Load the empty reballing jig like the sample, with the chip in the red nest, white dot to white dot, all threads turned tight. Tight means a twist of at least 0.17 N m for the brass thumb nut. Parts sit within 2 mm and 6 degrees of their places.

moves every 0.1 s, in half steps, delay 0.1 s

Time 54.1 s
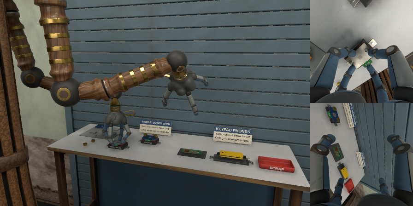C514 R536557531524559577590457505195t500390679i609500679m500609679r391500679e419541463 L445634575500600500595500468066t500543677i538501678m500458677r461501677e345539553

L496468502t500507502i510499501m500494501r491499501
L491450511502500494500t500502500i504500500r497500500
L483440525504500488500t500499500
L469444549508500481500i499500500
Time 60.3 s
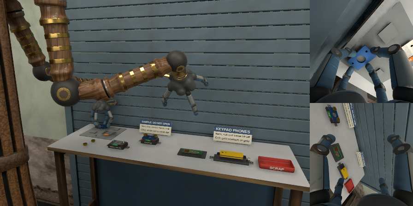C514 R536557531524559577590457505195t500390679i609500679m500609679r391500679e419541463 L406637657500600500593500464080t500550679i535500679m500451679r469500679e349534576

Lt500495499i492500498m500508498r506500497
Lt500494499i491500497m500509498
Lm500507498r506500497
L498498499t500496499i494500498m500506499r506500498
L498484499501500498500t500496499i493500497m500507498r507499497
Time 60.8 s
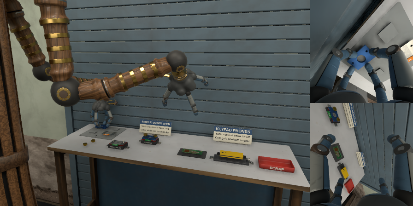C514 R536557531524559577590457505195t500390679i609500679m500609679r391500679e419541463 L406637658500600500593500465070t500545678i531500678m500456678r472501677e349534576

L499466494504500498500i491500497m500508498r508499497
L506448479509500495500t500496499i490499496m500508498r509499496
L515436461514500488500
L524440437519500482500
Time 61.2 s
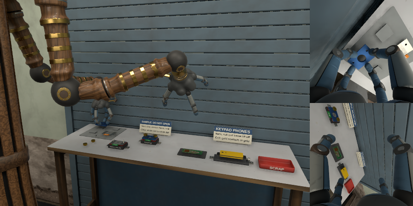C514 R536557531524559577590457505195t500390679i609500679m500609679r391500679e419541463 L408628655503600505593499464061t500541677i527501677m500461677r475500676e343538566

L532452421523498477500t500496499i494500498m500505498r506500498
L535464413524498473500m500504499r505500499
L538472413522500472500t500501502i505500505m500498503r495500505
L537480417518502474500t500501503i505500505r495500505
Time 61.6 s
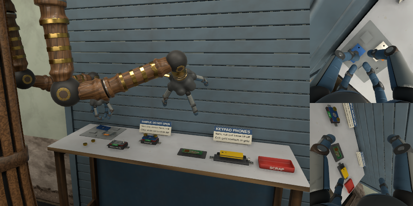C514 R536557530524559577590457505195t500390679i609500679m500609679r391500679e419541463 L415618638521595522593488464051t500537676i519500674m500467675r483500674e327542546

L522490449508502483500t500500502i503500504m500498503r497500504
L505500484502500494500t500497500i498500501m500502501r502500501
L500502500t500495500i496500500m500504500r504500500
Li495500500m500504500r504500500
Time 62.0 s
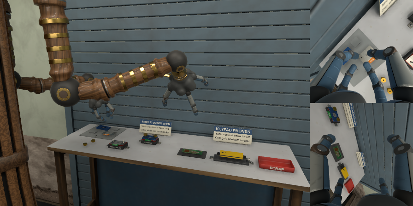C514 R536557530524559577590457505195t500390679i609500679m500609679r391500679e419541463 L420616630530591528591482463054t500538679i523500679m500464679r479500679e322541540

Lt500496500i495500500m500504500r504500500
L497498498t500495500i495500500m500504500r504500500
Li495500500m500504500r504500500
Lt500496500i495500500m500505500r505500500
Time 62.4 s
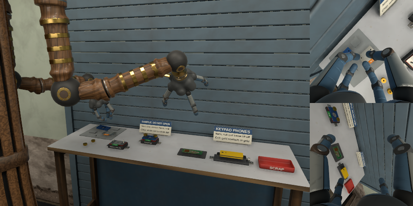C514 R536557531524559577590457505195t500390679i609500679m500609679r391500679e419541463 L420616630530591528591482463042t500531679i517500679m500469679r484500679e322541540

Lt500495500i495500500m500504500r505500500
Li495500500m500505500r505500500
Lt500495500i494500500m500505500r505500500
Lt500495500i494500500m500505500r505500500
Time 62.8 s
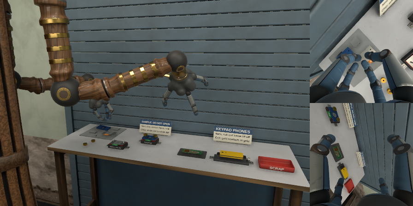C514 R536557531524559577590457505195t500390679i609500679m500609679r391500679e419541463 L420616630530591528591482463032t500526679i512500679m500474679r489500679e322541540

L497498500t500495500i495500499m500505500r505500500
Lt500495500i496500499m500505500
Lt500495500m500505500
Lt500499500i511500499m500501500r489500499
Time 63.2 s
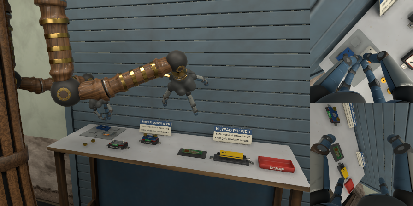C514 R536557531524559577590457505195t500390679i609500679m500609679r391500679e419541463 L420616630530591528591482463022t500520679i509500680m500479679r492500680e322541540

L498494499t500506500i521500502m500494500r480500501
L498496499502500497500t500513500i523500500m500488500r478500500
L497522498507502495500t500517500i521500500m500483500r479500500
L496548499511504493500t500518500i518500498m500481500r481500499
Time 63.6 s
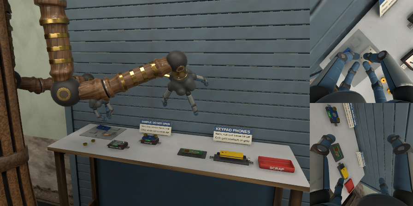C514 R536557531524559577590457505195t500390679i609500679m500609679r391500679e419541463 L420616630531591529591481462034t500527679i527500680m500474679r474500680e321541539

L496548499509504492500t500518500i518500499m500481500r481500499
L497536498508504493500t500514500i515500500m500484500r484500500
L497520498m500490500
hold
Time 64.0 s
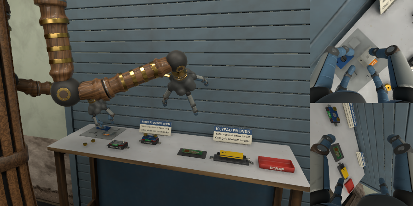C514 R536557531524559577590457505195t500390679i609500679m500609679r391500679e419541463 L420625630536587533589479459072t500546679i545500679m500455679r455500679e319541538

hold
hold
L493500512495500503500
L489502524491500508500
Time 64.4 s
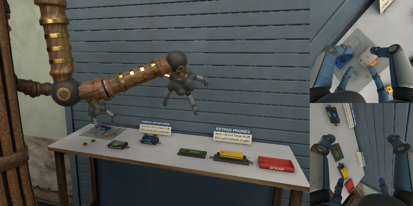C514 R536557530524559577590457505195t500390679i609500679m500609679r391500679e419541463 L419626631535588532589480459080t500550679i549500679m500450679r450500679e320541539

L486502535487498513500
L484504540484498518500
L484504543480500522500
L484504540477500526500
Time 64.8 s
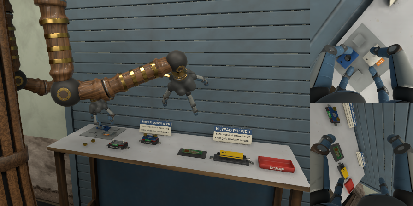C514 R536557531524559577590457505195t500390679i609500679m500609679r391500679e419541463 L416627639523595522591487461080t500550679i550500679m500450679r450500679e330541549

L485502539477500523500
L483504538478500521500
L484506536482498519500
L485508532486498517500
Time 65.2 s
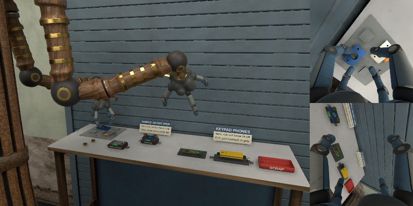C514 R536557531524559577590457505195t500390679i609500679m500609679r391500679e419541463 L413629646509599507593495463080t500550679i550500679m500450679r450500679e339539560

L490516523490500513500
L493522515491500508500
L494522508
L496516502
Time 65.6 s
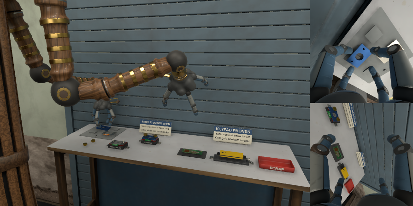C514 R536557531524559577590457505195t500390679i609500679m500609679r391500679e419541463 L411634651500600499593500463080t500550679i550500679m500450679r450500679e348535572

L498508499
L498502499
hold
hold
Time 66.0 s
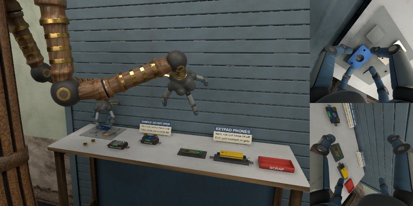C514 R536557531524559577590457505195t500390679i609500679m500609679r391500679e419541463 L411635651500600500593500463080t500550679i550500679m500450679r450500679e348535572

L498480499
L498466499
L496490502500494500500
L493522505500490500500
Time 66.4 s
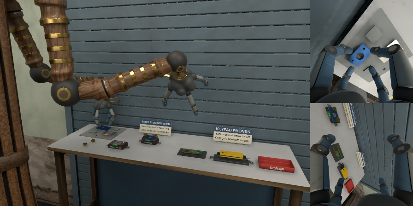C514 R536557531524559577590457505195t500390679i609500679m500609679r391500679e419541463 L411632651500600500594500465080t500550679i550500679m500450679r450500679e348536571

L495530506
L498522503
L498510499
L497502498
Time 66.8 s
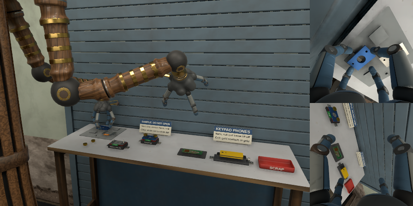C514 R536557531524559577590457505195t500390679i609500679m500609679r391500679e419541463 L410637652500600500595500467081t500550679i550500679m500450679r450500679e349535573

hold
hold
Lm500501500
hold
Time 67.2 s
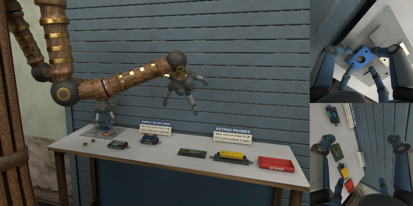C514 R536557531524559577590457505195t500390679i609500679m500609679r391500679e419541463 L410637652500600500595500467081t500550679i550500679m500450679r450500679e349535573

Lt500497500i497500500m501500500r503500500
Lt500495500i495500500m500499500r506500500
Li495500500
Lt500495500i495500500r506500500
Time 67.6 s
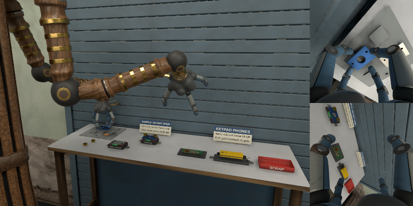C514 R536557531524559577590457505195t500390679i609500679m500609679r391500679e419541463 L410637652500600500595500467077t500546679i546500679m500449679r455500679e349535573

Lt500495500i495500500r506500500
Lt500495500i495500500r506500500
Lt500495500i495500500r506500500
Lt500495500i495500500r506500500
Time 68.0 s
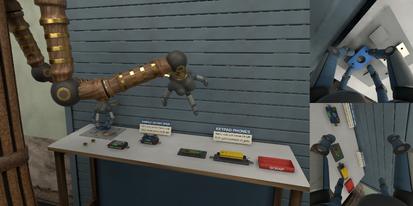C514 R536557531524559577590457505195t500390679i609500679m500609679r391500679e419541463 L410637652500600500595500467072t500540679i540500679m500449679r461500679e349535573

Lt500501500i495500500r506500500
Lt500501500i495500500r506500500
Li495500500r506500500
Li494500500r506500500
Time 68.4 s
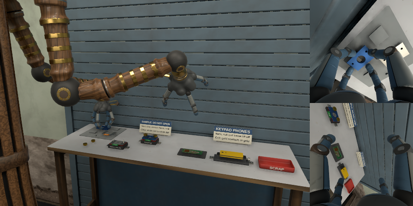C514 R536557531524559577590457505195t500390679i609500679m500609679r391500679e419541463 L410637652500600500595500467073t500540679i534500679m500448679r468500679e349535573

Li494500500r506500500
Li499500500r506500500
Li500500499r504500499
Lt500496499i493500497m500505499r506500497
Lt500493498i489500496m500509498r509500495
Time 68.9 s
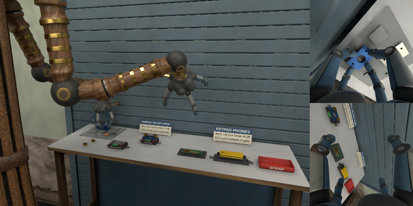C514 R536557531524559577590457505195t500390679i609500679m500609679r391500679e419541463 L410637652500600500595500467073t500540679i533500679m500449679r472500680e349535573

Li489500496r509500495
Lt500496498
Lt500498499i491499496m500507498r511499495
Lt500498499i490499496m500508498r512499495
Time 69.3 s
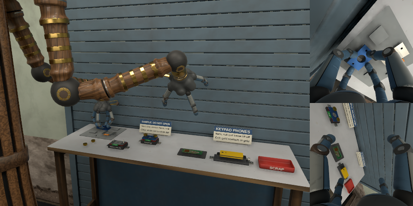C514 R536557531524559577590457505195t500390679i609500679m500609679r391500679e419541463 L410637652500600500595500467062t500533677i530501678m500452678r472501679e349535573

Lt500498499i488499495m500510497r513499494
hold
Lr514498493
L498502499500500500500
Lm500505499
hold
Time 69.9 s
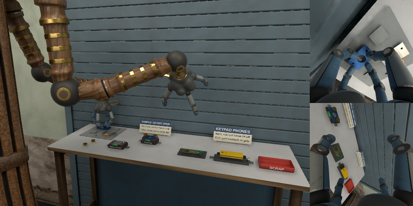C514 R536557531524559577590457505195t500390679i609500679m500609679r391500679e419541463 L410637652500600500595500467056t500531676i530501679m500456677r472501679e349535573

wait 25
L498500499
L500484497501500498500
L501464493502500497500
L507444478509500492500
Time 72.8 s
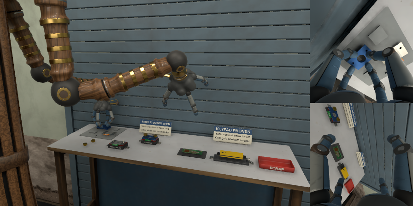C514 R536557531524559577590457505195t500390679i609500679m500609679r391500679e419541463 L410634651501600501595500467056t500531676i530501679m500456677r472501679e348535572

L515434458515500487500
L523438434520500480500
L531448418524500476500
L538462410522500472500
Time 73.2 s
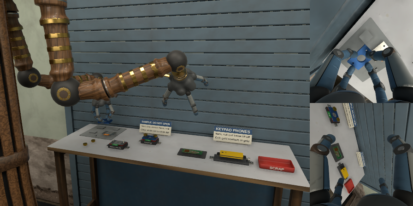C514 R536557530524559577590457505195t500390679i609500679m500609679r391500679e419541463 L416620639515598516594491467056t500531676i530501679m500456677r472501679e333541553

L540472407521500470500
L541480405515502471500
L542486404507502475500
L544490405495502491500
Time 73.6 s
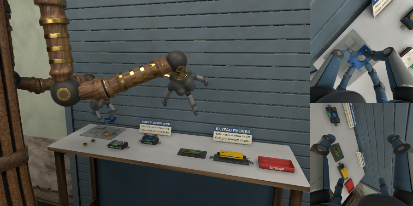C514 R536557530524559577590457505195t500390679i609500679m500609679r391500679e419541463 L426614618534590526591476465056t500531676i530501679m500456677r472501679e319541538

L547494405484502508500
L549500409477502520500
L546504409475502526500
L545508413478502528500
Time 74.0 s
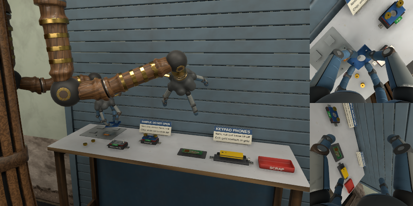C514 R536557531524559577590457505195t500390679i609500679m500609679r391500679e419541463 L436615597523596513593482467056t500531676i530501679m500456677r472501679e326542542

L541514418481502528500
L534520428486500525500
L528524438490500520500
L519530456493500515500
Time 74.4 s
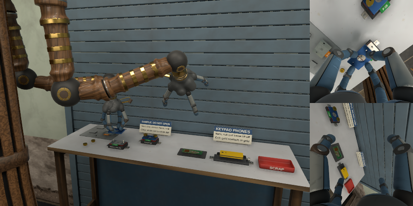C514 R536557531524559577590457505195t500390679i609500679m500609679r391500679e419541463 L444620580505600503595497468056t500531676i530501679m500456677r472501679e341540550

L511534476495500509500
L503528490496500505500
L497520498
L497508500
